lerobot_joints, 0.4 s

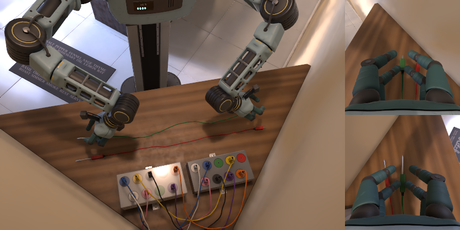R joints 100 35 -120 96 -100 99 72, 476 -288 77, -5 -60 -80, -98 20 -9, 25, tips 19 -21 131, 19 21 131, -19 11 129, -19 -11 129. L joints 104 23 -134 90 -99 100 73, 485 309 80, -2 80 -60, 99 12 12, 21, tips 19 18 131, 19 -19 131, -19 -11 129, -19 11 129. Torso joints 739. Base. Camera 819 -126 906, -40 13 -91, 22 98 5
{"right_j1.pos": 100.4, "right_j2.pos": 35.3, "right_j3.pos": -119.6, "right_j4.pos": 95.7, "right_j5.pos": -100.2, "right_j6.pos": 98.8, "right_j7.pos": 72.4, "right_grip.pos": 23, "right_thumb_x.pos": 18.6, "right_thumb_y.pos": -20.8, "right_thumb_z.pos": 131.3, "right_index_x.pos": 18.6, "right_index_y.pos": 20.8, "right_index_z.pos": 130.9, "right_middle_x.pos": -18.6, "right_middle_y.pos": 11.2, "right_middle_z.pos": 128.6, "right_ring_x.pos": -18.6, "right_ring_y.pos": -11.2, "right_ring_z.pos": 128.9, "left_j1.pos": 104.1, "left_j2.pos": 23.1, "left_j3.pos": -133.7, "left_j4.pos": 90.1, "left_j5.pos": -99.3, "left_j6.pos": 100.3, "left_j7.pos": 73.3, "left_grip.pos": 19, "left_thumb_x.pos": 18.6, "left_thumb_y.pos": 18.5, "left_thumb_z.pos": 131.3, "left_index_x.pos": 18.6, "left_index_y.pos": -18.7, "left_index_z.pos": 130.9, "left_middle_x.pos": -18.6, "left_middle_y.pos": -11.1, "left_middle_z.pos": 129.2, "left_ring_x.pos": -18.6, "left_ring_y.pos": 11.3, "left_ring_z.pos": 129.3, "t1.pos": 738.6, "forward.pos": 0.0, "left.pos": 0.0, "turn_left.pos": 0.0}

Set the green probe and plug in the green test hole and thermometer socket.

{"right_j1.pos": 107.8, "right_j2.pos": 44.5, "right_j3.pos": -112.4, "right_j4.pos": 102.1, "right_j5.pos": -94.1, "right_j6.pos": 96.5, "right_j7.pos": 78.4, "right_grip.pos": 23, "right_thumb_x.pos": 18.6, "right_thumb_y.pos": -21.1, "right_thumb_z.pos": 130.5, "right_index_x.pos": 18.6, "right_index_y.pos": 20.9, "right_index_z.pos": 130.9, "right_middle_x.pos": -18.6, "right_middle_y.pos": -8.5, "right_middle_z.pos": 117.9, "right_ring_x.pos": -18.6, "right_ring_y.pos": 8.7, "right_ring_z.pos": 118.1, "left_j1.pos": 112.5, "left_j2.pos": 31.4, "left_j3.pos": -126.0, "left_j4.pos": 94.4, "left_j5.pos": -92.6, "left_j6.pos": 100.3, "left_j7.pos": 81.2, "left_grip.pos": 19, "left_thumb_x.pos": 18.6, "left_thumb_y.pos": 18.3, "left_thumb_z.pos": 131.5, "left_index_x.pos": 18.6, "left_index_y.pos": -19.1, "left_index_z.pos": 131.0, "left_middle_x.pos": -18.6, "left_middle_y.pos": 8.9, "left_middle_z.pos": 118.3, "left_ring_x.pos": -18.6, "left_ring_y.pos": -9.2, "left_ring_z.pos": 118.8, "t1.pos": 739.9, "forward.pos": 0.2, "left.pos": 0.0, "turn_left.pos": 0.0}
